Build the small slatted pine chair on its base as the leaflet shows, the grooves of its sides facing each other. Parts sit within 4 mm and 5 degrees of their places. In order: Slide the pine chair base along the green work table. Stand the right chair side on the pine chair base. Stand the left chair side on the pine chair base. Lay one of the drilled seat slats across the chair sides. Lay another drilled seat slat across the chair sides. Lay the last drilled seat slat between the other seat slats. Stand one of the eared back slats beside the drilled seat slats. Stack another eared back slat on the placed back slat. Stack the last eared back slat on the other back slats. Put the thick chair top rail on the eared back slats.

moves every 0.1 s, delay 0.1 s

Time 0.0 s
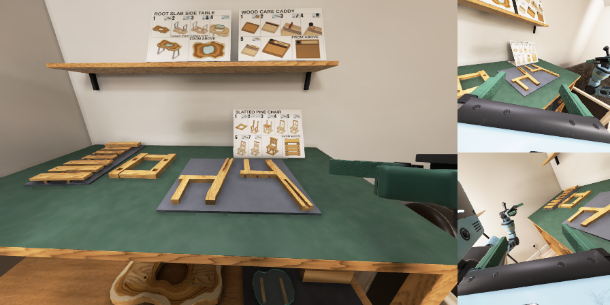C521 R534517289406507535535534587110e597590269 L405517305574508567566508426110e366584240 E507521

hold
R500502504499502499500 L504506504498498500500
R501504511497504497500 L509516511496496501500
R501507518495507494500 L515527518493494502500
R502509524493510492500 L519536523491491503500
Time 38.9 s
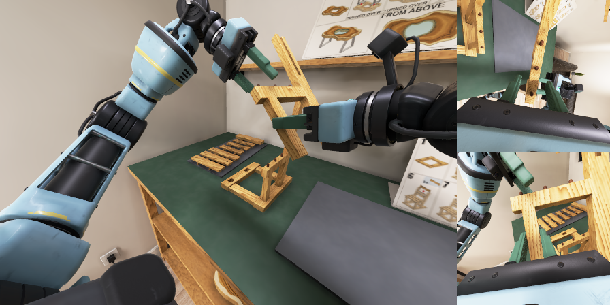C526 R532520330449526582585500553026e596554237 L527506343570564467539428443049e439527341 E543526

L512511494
L507506497
hold
hold
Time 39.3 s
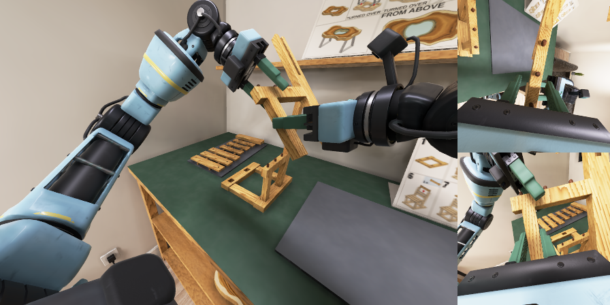C526 R532520330449526582585500553026e596554237 L531511341570564467539428443049e440529342 E543526

L500500500500500500460
L500500500500500500460
L500500500500500500460
L500500500500500500468
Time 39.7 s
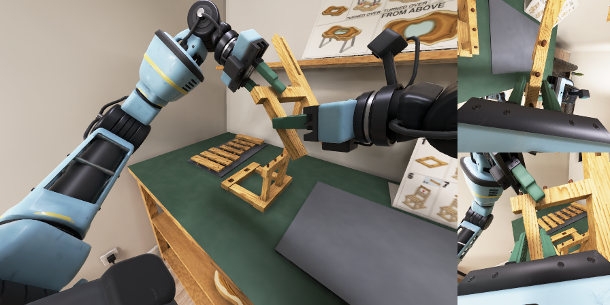C526 R532520330449526582585500553026e596554237 L531511341570564467539428443025e440529342 E543526

hold
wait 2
R500499499502499500500
hold
hold
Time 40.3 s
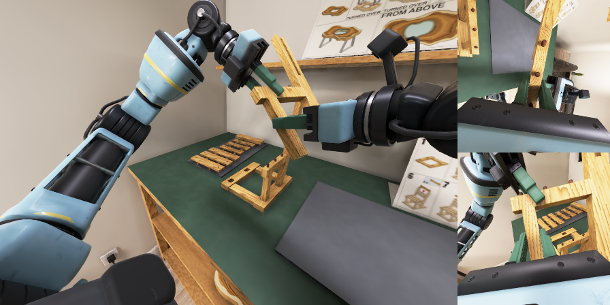C526 R532520330449526582585500553026e597554237 L531511341570564467539428443020e440529342 E543526

hold
R499499500500500500526
hold
L500499499
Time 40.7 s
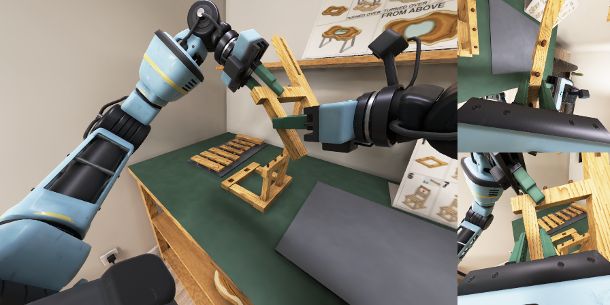C526 R531519330449526582585500553032e596554237 L531511341569564467539428443020e440529342 E543526

R501501500
R504499494
R509496485
R515494477
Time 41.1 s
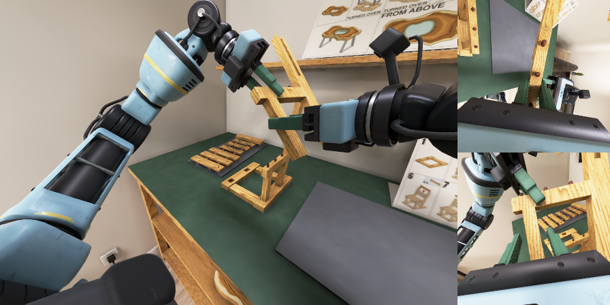C526 R532519329449526582585500553052e597554236 L531511341569564467539428443020e440528342 E543526

R518493473
R520497471498502499500
R524506469495506499500
R527516469493509499500
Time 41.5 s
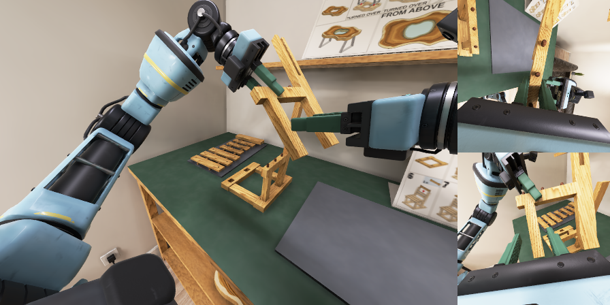C526 R539517318450527582585501552052e604555229 L531511341569564467539428443020e440528342 E543526

R529524470491512499500
R529529472489514499500 L498499506502499501500
R530530471489515500500 L494499516505498504500
R530529471489514500500 L490498526509497507500
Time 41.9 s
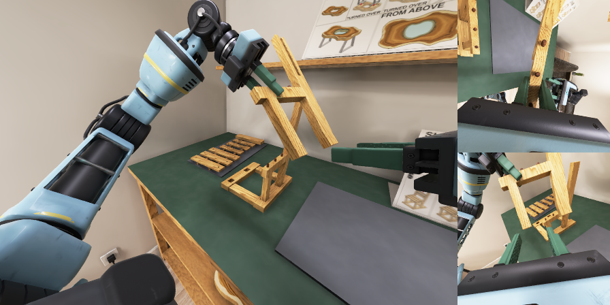C526 R552526304465538586593505536052e613557216 L531511342569565468540429443020e440528342 E543526

R530529471489514499500e514499468 L488497534512496509500
R530530470488514499500 L486498539514495510500
R530529469489514499500 L485502541514495510500
R529529470489514499500 L485511541514495510500
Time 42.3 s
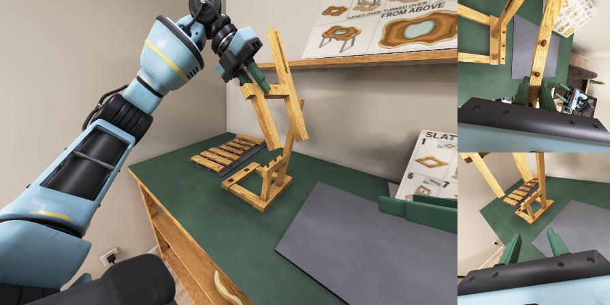C526 R566539291484552584599509513052e619557202 L526510356561578483552445435020e444522340 E543526

R529529470489514499500 L486522541514495511500
R530530469489514499500 L486532538514495510500
R530529469489514499500 L488541533512496508500e484514504
R529528469488515499500 L489546530510496508500
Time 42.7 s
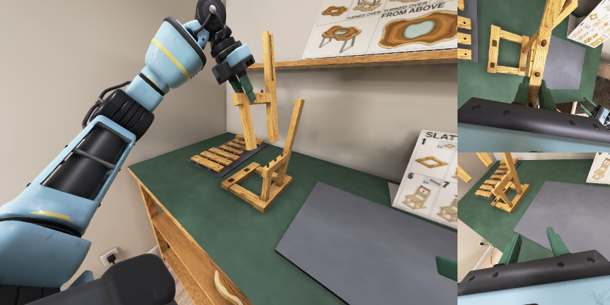C526 R579552277502564577599509490052e622559188 L520519373548588504564468430020e444521340 E543526

R529529468488515499500 L489548529509496508500
R529529468489514500500 L489548528509497507500
R528527469490514500500 L489547528510497507500
R524523473491512499500 L490545525509497506500
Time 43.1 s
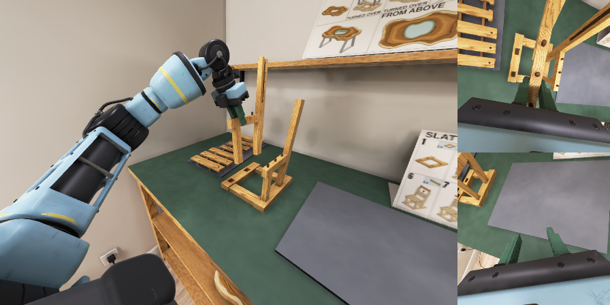C526 R592565263518576563594505467052e623560175 L515540386537591519570486430020e437529342 E543526

R519518479493509499500e498498482 L492542521507497505500
R512511486495506500500e499497488 L495537514505498504500
R505504494 L498528506
L499517501
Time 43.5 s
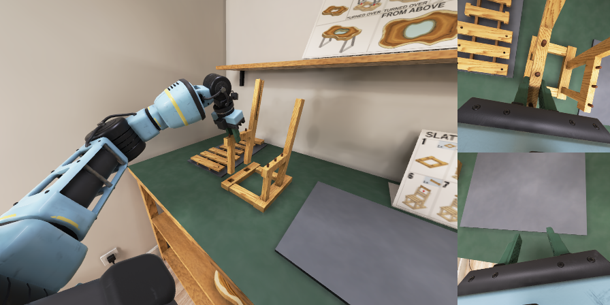C526 R600572254526582551589500454052e623560166 L511559395528591530574500432020e434536342 E543526

L500507500
hold
hold
L500499499501500499500
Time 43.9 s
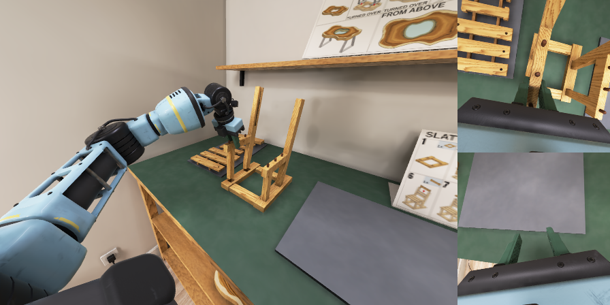C526 R600573253526582551589500454052e623560166 L511564395528591530574500432020e433538343 E543526

hold
hold
L500500500
L500502501
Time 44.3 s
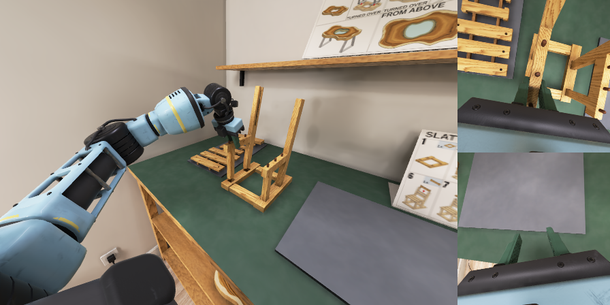C526 R600572254526582551589500454052e623560166 L511564395528591530574500432020e432539343 E543526

L501504501501500499500
L501505501
L500505501501500500500
L500505501
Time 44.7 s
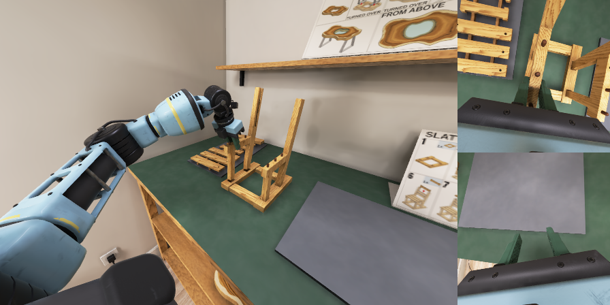C526 R600572254526582551589500454052e623560166 L512565395529591531574500432020e432539343 E543526

L501505500501500499500
L500505500
L500505500
L500505500
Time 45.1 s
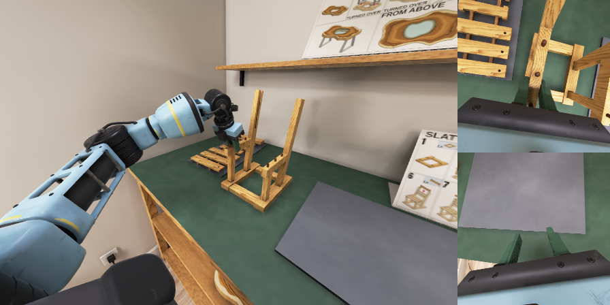C526 R600572254526582551589500454052e623560166 L512568396529590532574500432020e431541343 E543526

L500505500e500497500
L500505500
L500504500
L500505500
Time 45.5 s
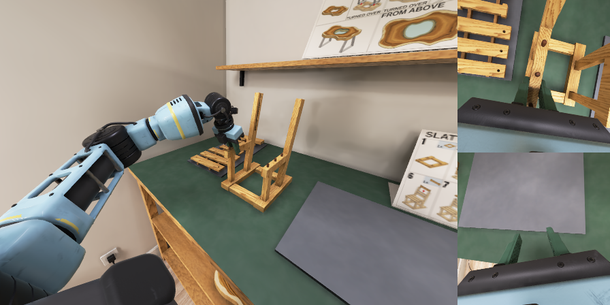C526 R600572254526582551589500454052e623560166 L512570396529590531573500432020e430540342 E543526

L500505500
L500505500
L500504500
L500503500
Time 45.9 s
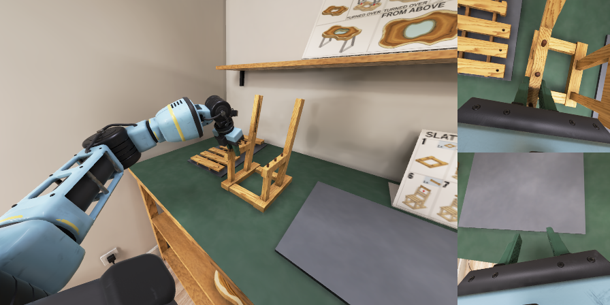C526 R600572254526582551589500454052e623560166 L512573396529590532573500432020e430541342 E543526

hold
hold
L500500500
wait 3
L500500500500500500516
hold
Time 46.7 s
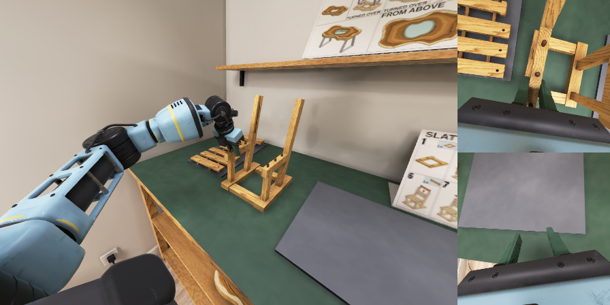C526 R600572254526582551589500454052e623560166 L512573396529590532574500432020e430541342 E543526

hold
hold
L500497500
L500488500
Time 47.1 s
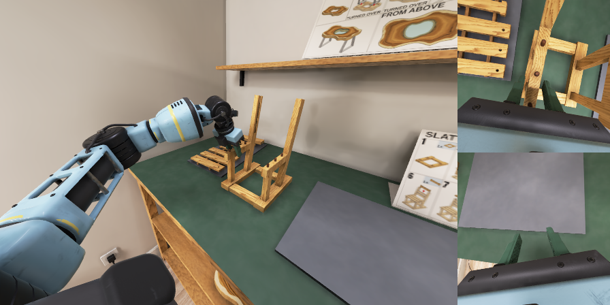C526 R600572254526582551589500454052e623560166 L512573396529590532574500432036e430541342 E543526

L499479498500501500500
L497475492500506500500
L493477486500510500500
L490487480500514500500
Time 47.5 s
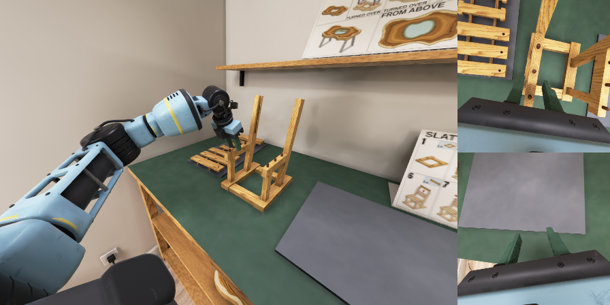C526 R600572254526582551589500454052e622560166 L511564393531590530569500428036e430539342 E543526

L489497476500517499500
L488502476500518499500
L488503477500517500500
L488504478500517500500
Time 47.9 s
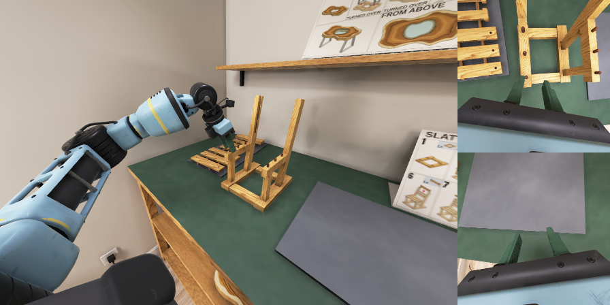C526 R600572254526582551589500454052e623560166 L506562383538590522549500413036e421540340 E543526

L488505481499518499500
L488508485499518499500
L488511490500518499500
L488515495500517499500
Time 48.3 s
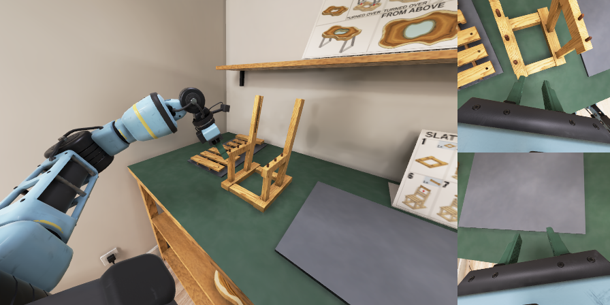C526 R600572254526582551589500454052e623560166 L500565376543589511524500403036e413543337 E543526

L488518500500517500500
L488521505500518500500
L488523510500518499500
L487526513500517499500
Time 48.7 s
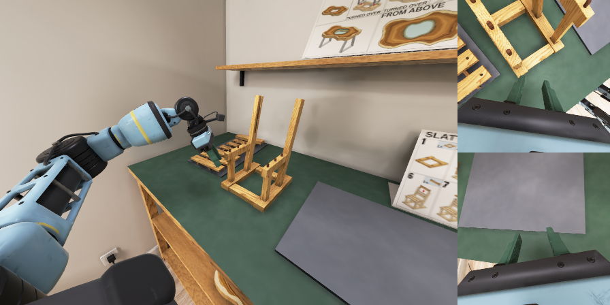C526 R600572254526582551589500454052e623560166 L495573376545589499498500400036e409546335 E543526

L487526514500517500500e503503502
L488526514500517500500e507502504
L489524513500516499500
L491520511500513500500
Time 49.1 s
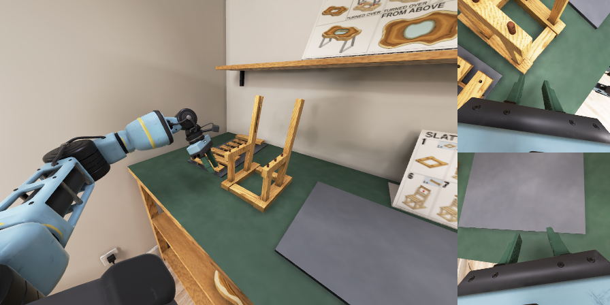C526 R600573254526582551589500454052e623560166 L489585382544589486472499404036e410548336 E543526

L494513508501509500500
L497507503500505500500
L499501501500501500500
hold
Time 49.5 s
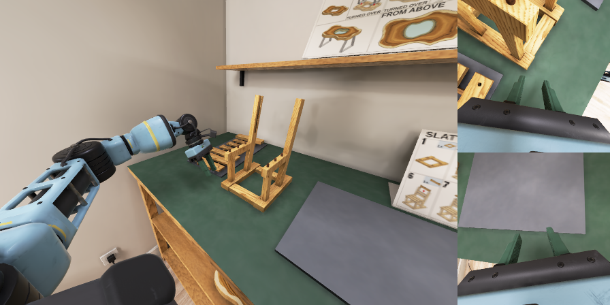C526 R600572254526582551589500454052e623560166 L487589385543588481461499408036e413549337 E543526

L500500500
hold
B500502499
B501506497
B501511495
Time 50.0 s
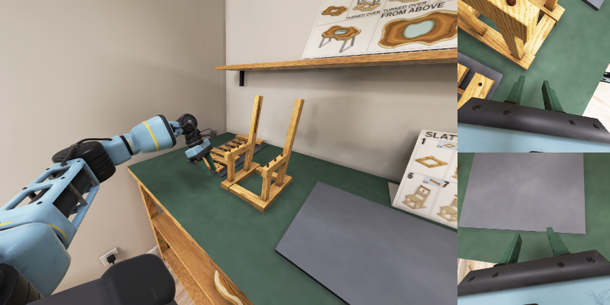C526 R600573254526582551589500454052e623560166 L487589385543589482461500408036e413549337 E543526

B501514493
B502517492
B502521491
B502524489
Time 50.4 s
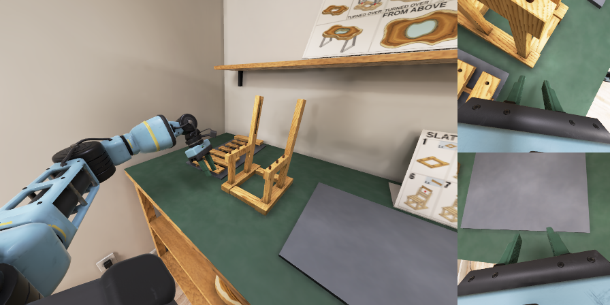C526 R600572254526582551589500454052e623560166 L487589385543589482461500408036e413549336 E543526

B503527487
B503529486
B503532485
B504534484
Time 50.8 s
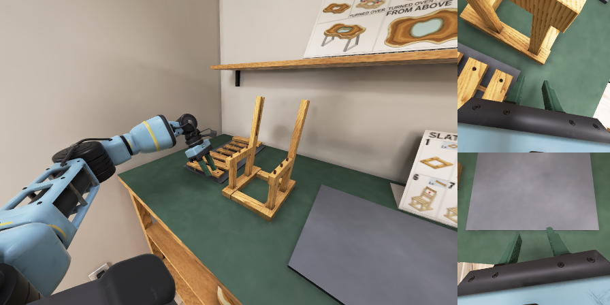C526 R600572254526582551589500454052e624560165 L487589385543589482461500408036e413549336 E543526

B504535483
B504536483
B504537482
B504538482
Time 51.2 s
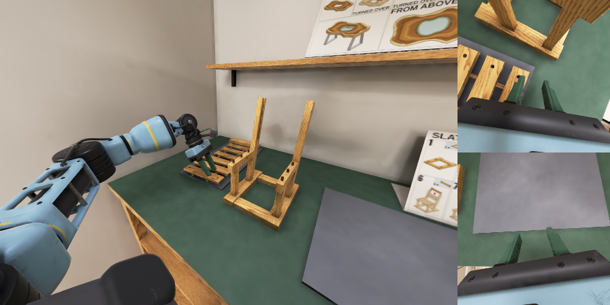C526 R600572254526582551589500454052e624560165 L487589385543589482461500408036e414549335 E543526

L500500500 B504538482
B504538483
B504537483
B504536483
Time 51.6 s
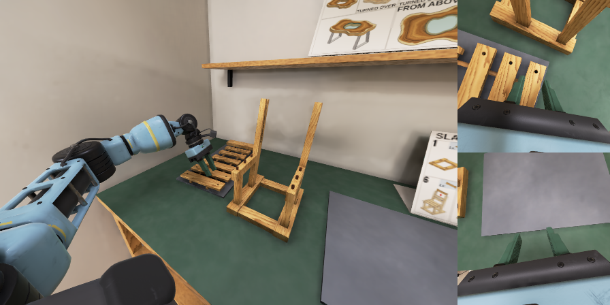C526 R600572254526582551589500454052e624560165 L487589385543589482461500408036e414549335 E543526

B504534483
B503532484
B503531486
B503529487
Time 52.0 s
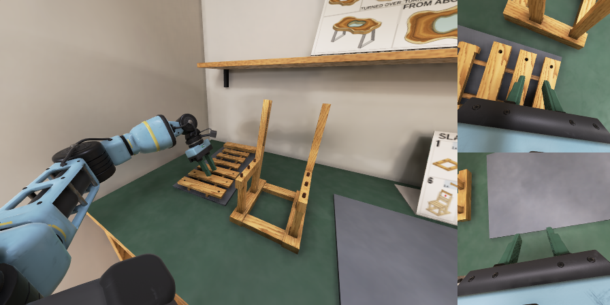C526 R600572254526582551589500454052e624560165 L487589385543589482461500408036e414549336 E543526

B503525488
B502522489
B502520491
B502516492
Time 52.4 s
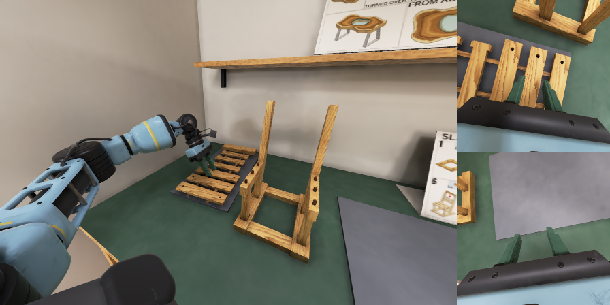C526 R600572254526582551589500454052e623560165 L487589385543589482461500408036e413549336 E543526

B501513494
B500509496
B500505498
hold
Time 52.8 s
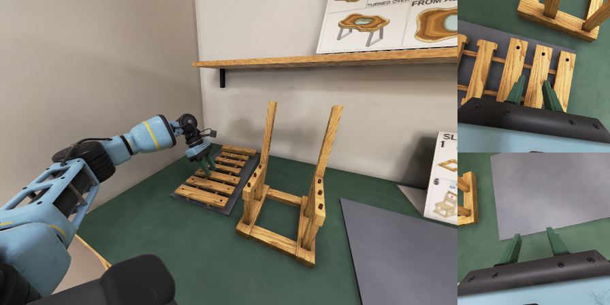C526 R600572253526582551589500454052e623560166 L487589385543588482461500408036e413549337 E543526

hold
L499500500500500500522
L497500501
L497501501
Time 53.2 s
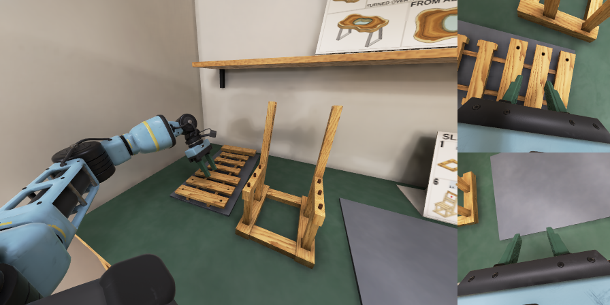C526 R600572254526582551589500454052e622560166 L487589385543588482461500408053e413549337 E543526

hold
L500500500
hold
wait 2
L495509497
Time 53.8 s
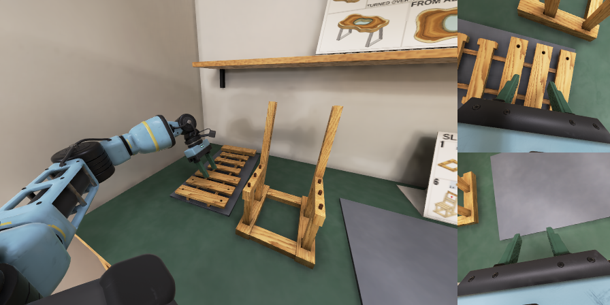C526 R600572254526582551589500454052e623560166 L486589385543588482461500408058e413549337 E543526

L490518494501500499500
L489524494
L492524496
L496524498
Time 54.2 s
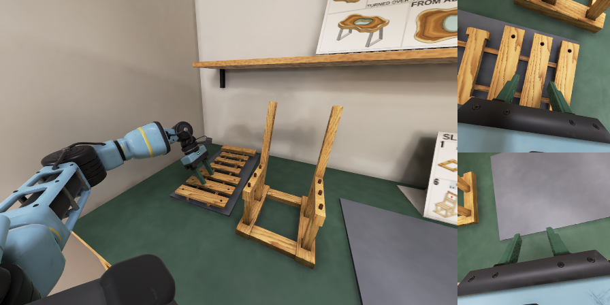C526 R600572254526582551589500454052e623560166 L483597383544588483461501408058e408551335 E543526

L499520500
L500512500
hold
hold
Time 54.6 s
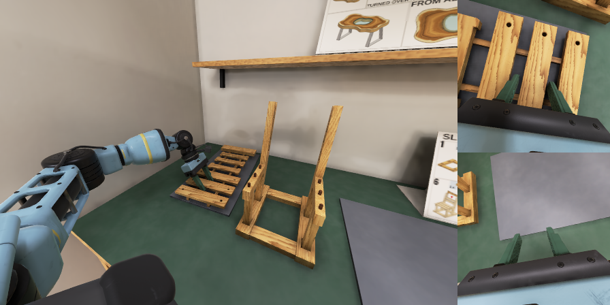C526 R600572254526582551589500454052e623560166 L482604383544588482461501408058e407553334 E543526

L500500500500500500460
L500500500500500500460
L500500500500500500460
L500500500500500500460
L500500500500500500490
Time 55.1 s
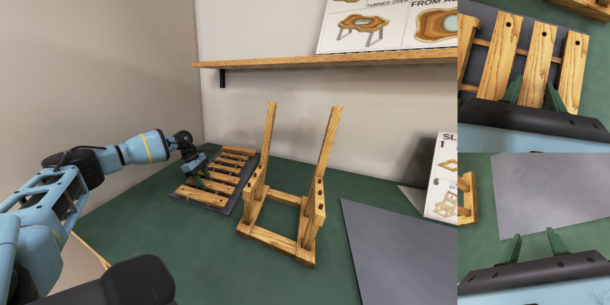C526 R600572254526582551589500454052e623560166 L482604383544588482461501408045e407553334 E543526

L500500500500500500490
L500500500500500500490
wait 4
L500488500
L500475499
L502464497
L505458494
